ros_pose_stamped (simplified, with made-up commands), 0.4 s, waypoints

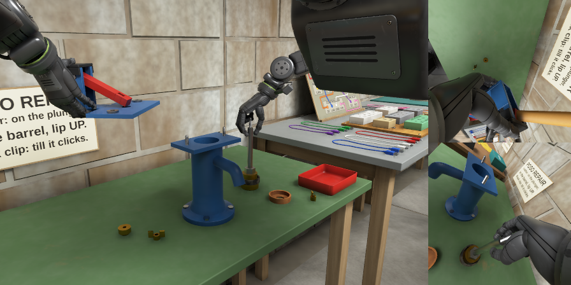R 544 -145 178, -1 -3 -100, 47 88 -3, 15, tips 14 26 103, 21 55 105, 5 54 105, -8 34 49, -18 34 44. L 516 333 350, 75 -66 -7, 12 3 99, 81, tips 13 10 103, 19 -95 102, 4 -94 105, -9 -96 100, -24 -82 89. Base. Camera -193 462 414, 81 -52 -27, -55 -84 -2
right_pose: {position: {x: 0.5444, y: -0.1449, z: 0.1779}, orientation: {x: 0.242, y: 0.970, z: -0.014, w: 0.001}}
right_gripper: {position: 0.0155}
right_thumb: {thumb_x: 0.0142, thumb_y: 0.0263, thumb_z: 0.1032}
right_index: {index_x: 0.0208, index_y: 0.0546, index_z: 0.1046}
right_middle: {middle_x: 0.0053, middle_y: 0.0540, middle_z: 0.1046}
right_ring: {ring_x: -0.0081, ring_y: 0.0337, ring_z: 0.0487}
right_little: {little_x: -0.0178, little_y: 0.0336, little_z: 0.0440}
left_pose: {position: {x: 0.5161, y: 0.3326, z: 0.3497}, orientation: {x: 0.650, y: 0.334, z: 0.248, w: 0.636}}
left_gripper: {position: 0.0806}
left_thumb: {thumb_x: 0.0132, thumb_y: 0.0099, thumb_z: 0.1029}
left_index: {index_x: 0.0189, index_y: -0.0950, index_z: 0.1018}
left_middle: {middle_x: 0.0038, middle_y: -0.0939, middle_z: 0.1052}
left_ring: {ring_x: -0.0093, ring_y: -0.0962, ring_z: 0.1000}
left_little: {little_x: -0.0239, little_y: -0.0822, little_z: 0.0888}
base: {forward: 0.0000, left: 0.0000, turn_left: 0.000}

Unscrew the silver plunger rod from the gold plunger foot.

right_pose: {position: {x: 0.5424, y: -0.1416, z: 0.1798}, orientation: {x: 0.622, y: 0.783, z: -0.003, w: -0.003}}
right_gripper: {position: 0.0196}
right_thumb: {thumb_x: 0.0126, thumb_y: 0.0227, thumb_z: 0.1039}
right_index: {index_x: 0.0207, index_y: 0.0556, index_z: 0.1046}
right_middle: {middle_x: 0.0053, middle_y: 0.0550, middle_z: 0.1046}
right_ring: {ring_x: -0.0081, ring_y: 0.0336, ring_z: 0.0525}
right_little: {little_x: -0.0180, little_y: 0.0325, little_z: 0.0466}
left_pose: {position: {x: 0.5158, y: 0.3328, z: 0.3521}, orientation: {x: 0.644, y: 0.341, z: 0.241, w: 0.641}}
left_gripper: {position: 0.0771}
left_thumb: {thumb_x: 0.0165, thumb_y: -0.0331, thumb_z: 0.1029}
left_index: {index_x: 0.0161, index_y: -0.0476, index_z: 0.1060}
left_middle: {middle_x: 0.0043, middle_y: -0.0619, middle_z: 0.1049}
left_ring: {ring_x: -0.0097, ring_y: -0.0737, ring_z: 0.1048}
base: {forward: 0.0001, left: -0.0002, turn_left: 0.000}
